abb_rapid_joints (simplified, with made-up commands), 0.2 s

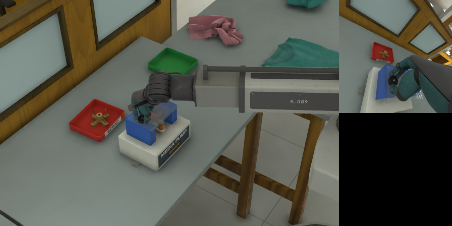R joints -27 86 101 -33 -66 63, 672 220 175, 0 0 -100, 88 -48 0, 17, tips 10 30 121, 31 60 121, 8 66 122, -8 30 74, -17 31 65. Torso joints 697. Base. Camera -128 1194 1337, 43 -60 -67, -82 -57 -2
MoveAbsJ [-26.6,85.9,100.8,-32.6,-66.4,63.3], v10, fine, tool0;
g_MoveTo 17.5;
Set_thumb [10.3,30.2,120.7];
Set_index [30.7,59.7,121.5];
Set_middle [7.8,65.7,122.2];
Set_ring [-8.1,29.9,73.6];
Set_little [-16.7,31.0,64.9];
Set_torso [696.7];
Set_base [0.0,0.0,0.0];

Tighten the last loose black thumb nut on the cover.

MoveAbsJ [-27.9,86.2,119.3,-35.6,-73.9,74.6], v400, fine, tool0;
g_MoveTo 3.6;
Set_thumb [22.3,70.2,97.2];
Set_index [20.3,42.3,115.1];
Set_middle [5.1,42.6,110.4];
Set_ring [-8.1,28.9,69.6];
Set_little [-15.7,30.0,60.8];
